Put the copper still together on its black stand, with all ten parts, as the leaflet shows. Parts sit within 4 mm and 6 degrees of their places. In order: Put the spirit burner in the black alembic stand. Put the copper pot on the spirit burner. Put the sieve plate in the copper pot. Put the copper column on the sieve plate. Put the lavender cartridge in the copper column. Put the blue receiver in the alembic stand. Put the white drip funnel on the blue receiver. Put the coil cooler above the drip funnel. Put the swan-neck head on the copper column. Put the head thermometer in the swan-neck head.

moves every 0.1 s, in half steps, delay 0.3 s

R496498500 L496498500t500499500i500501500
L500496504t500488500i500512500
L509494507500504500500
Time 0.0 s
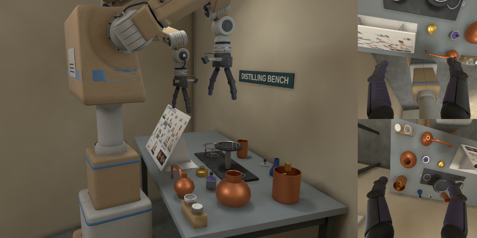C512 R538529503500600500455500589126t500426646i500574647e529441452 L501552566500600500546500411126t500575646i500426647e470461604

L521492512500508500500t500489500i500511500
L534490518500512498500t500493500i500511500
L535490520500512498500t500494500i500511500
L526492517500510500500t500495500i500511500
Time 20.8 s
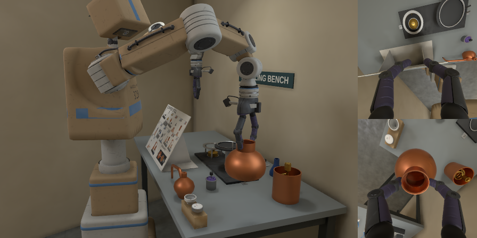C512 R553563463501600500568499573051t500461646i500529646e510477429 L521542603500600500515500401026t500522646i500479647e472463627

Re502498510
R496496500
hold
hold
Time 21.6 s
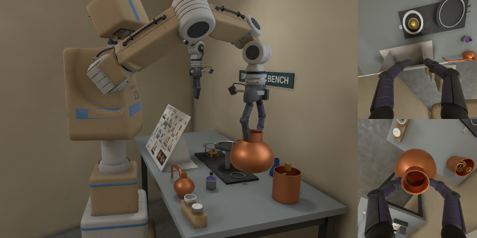C512 R555552453501600500568500573051t500461646i500529646e507472428 L521542603500600500515500401026t500522646i500479647e471463627

R496496502
hold
hold
B500500503
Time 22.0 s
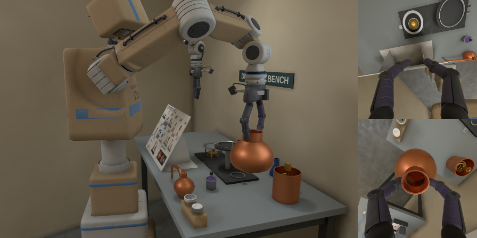C512 R556552453501600500568500573051t500461646i500529646e507472428 L521542603500600500515500401026t500522646i500479647e471463627

B499501513
B497503527
B496504541
B494505553
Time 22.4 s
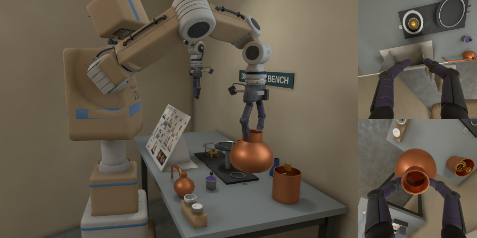C512 R556552453500600500568500573051t500461646i500529646e507472428 L521542603500600500515500401026t500522646i500479647e471463627

B493505563
B493506570
B492506577
B492507579
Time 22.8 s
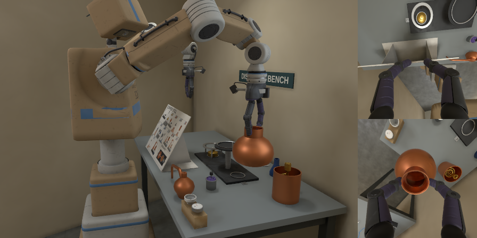C512 R560552468500600500559500580051t500461646i500529646e515472438 L510542614500600500526500403026t500522646i500479647e457463632

B492507578
L496498500 B492506572
B492506567
B494505558
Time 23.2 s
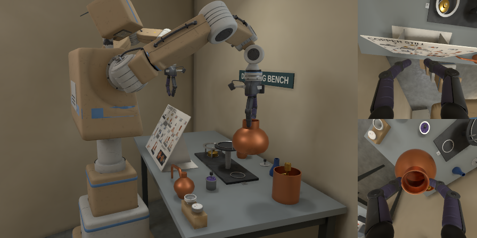C512 R565553499500600500541500591051t500461646i500529646e526472460 L484542630500600500546500411026t500522646i500479647e429463637

B496504547
B497503532
B498502518
B499501509
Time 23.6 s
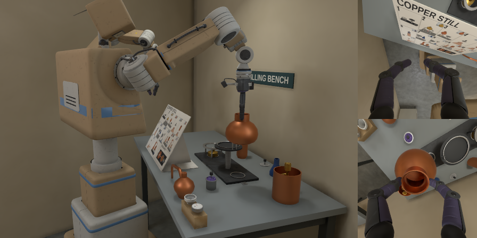C512 R562552527501600500523500597051t500461646i500529646e533472481 L458542640500600500562500422026t500522646i500479647e404463636

B501500513
B502500525
B503501540
B504502552
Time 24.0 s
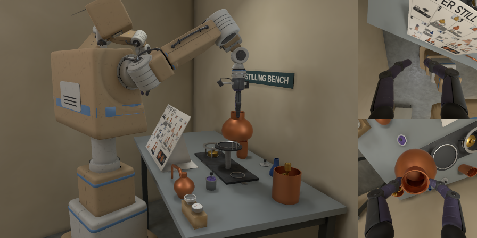C512 R561552536500600500516500599051t500461646i500529646e534472489 L449543643500600500567500426026t500522646i500479647e395463635

B505502563
B505502570
B506502576
B506502579
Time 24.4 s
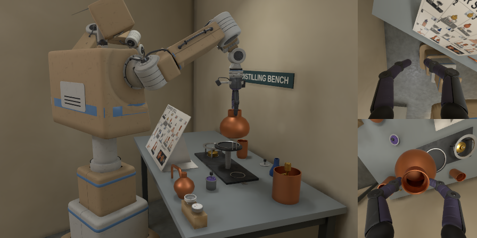C512 R559553552500600500506500600051t500461646i500529646e537472502 L438542646500600500574500433026t500522646i500479647e384463632

B506503577
B505503574
B505502568
B504502560
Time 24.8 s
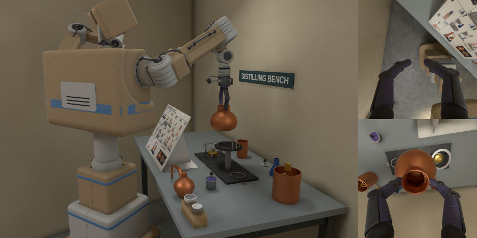C512 R551552583500600500485500599051t500461646i500529646e540472529 L412543649500600500587500451026t500522646i500479647e363463624

B504501549
B503501535
B502501523
hold
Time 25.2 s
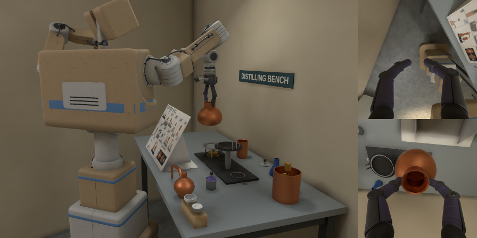C512 R537552610500600500465500594051t500461646i500529646e538472555 L388543647500600500595500469026t500522646i500479647e344463613

hold
hold
hold
hold
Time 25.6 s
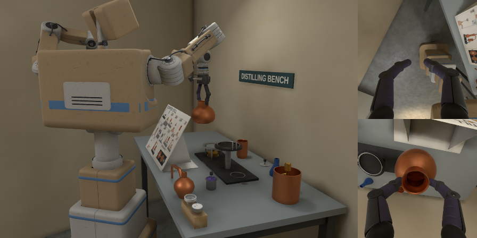C512 R531552619500600500459500591051t500461646i500529646e535472564 L379543645500600500597500476026t500522646i500479647e339463608

hold
R505504494
R516516488
R534538480
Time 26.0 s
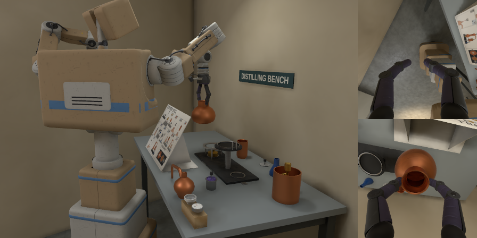C512 R531552618500600500459500591051t500461646i500529646e535472564 L380543645500600500597500476026t500522646i500479647e339463608

R550556475
R552570475
R548578476500502500500
R530572484
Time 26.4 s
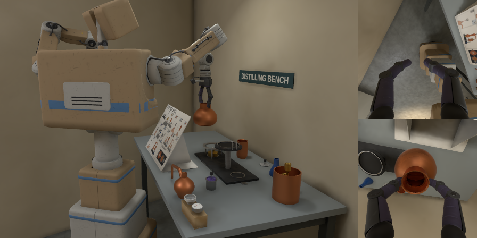C512 R535557617500600500459500591051t500461646i500529646e539474563 L380543645500600500597500476026t500522646i500479647e339463608

R514558491
R501538496e509538508
R497520497
R497508497
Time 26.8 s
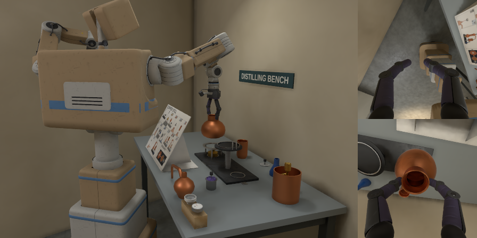C512 R545573613500600500460500591051t500461646i500529646e545484561 L380542645500600500597500476026t500522646i500479647e339463608

R499500499
R497498497
R497498497
hold
